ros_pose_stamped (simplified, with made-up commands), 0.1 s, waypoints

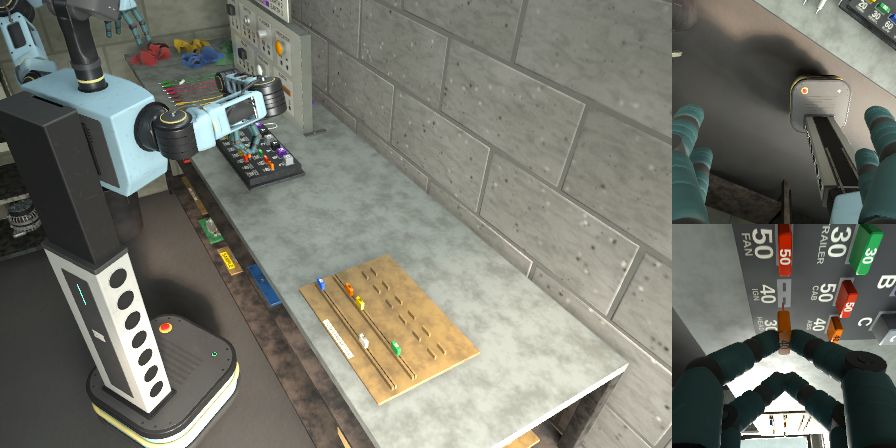R 444 -128 957, -20 -41 -89, 87 -50 3, 1, tips 19 -8 130, 19 9 130, -19 5 130, -19 -4 130. L 402 272 1261, 0 0 -100, 0 -100 0, 112, tips 19 66 131, 19 -66 131, -19 -66 131, -19 66 131. Base. Camera -679 -1098 1828, 68 39 -63, 51 -86 1
right_pose: {position: {x: 0.4438, y: -0.1279, z: 0.9568}, orientation: {x: 0.844, y: 0.483, z: -0.193, w: 0.130}}
right_gripper: {position: 0.0012}
right_thumb: {thumb_x: 0.0187, thumb_y: -0.0084, thumb_z: 0.1297}
right_index: {index_x: 0.0186, index_y: 0.0090, index_z: 0.1304}
right_middle: {middle_x: -0.0186, middle_y: 0.0049, middle_z: 0.1297}
right_ring: {ring_x: -0.0186, ring_y: -0.0041, ring_z: 0.1298}
left_pose: {position: {x: 0.4016, y: 0.2718, z: 1.2609}, orientation: {x: 1.000, y: 0.000, z: -0.001, w: 0.000}}
left_gripper: {position: 0.1117}
left_thumb: {thumb_x: 0.0186, thumb_y: 0.0661, thumb_z: 0.1310}
left_index: {index_x: 0.0186, index_y: -0.0661, index_z: 0.1310}
left_middle: {middle_x: -0.0186, middle_y: -0.0661, middle_z: 0.1310}
left_ring: {ring_x: -0.0186, ring_y: 0.0661, ring_z: 0.1310}
base: {forward: 0.0000, left: 0.0000, turn_left: 0.000}

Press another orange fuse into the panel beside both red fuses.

right_pose: {position: {x: 0.4446, y: -0.1298, z: 0.9571}, orientation: {x: 0.844, y: 0.483, z: -0.193, w: 0.129}}
right_gripper: {position: 0.0000}
right_thumb: {thumb_x: 0.0187, thumb_y: 0.0204, thumb_z: 0.1099}
right_index: {index_x: 0.0186, index_y: -0.0340, index_z: 0.0924}
right_middle: {middle_x: -0.0186, middle_y: -0.0342, middle_z: 0.0943}
right_ring: {ring_x: -0.0186, ring_y: 0.0350, ring_z: 0.0934}
left_pose: {position: {x: 0.4017, y: 0.2711, z: 1.2608}, orientation: {x: 1.000, y: 0.000, z: -0.001, w: 0.000}}
base: {forward: 0.0000, left: -0.0001, turn_left: 0.000}
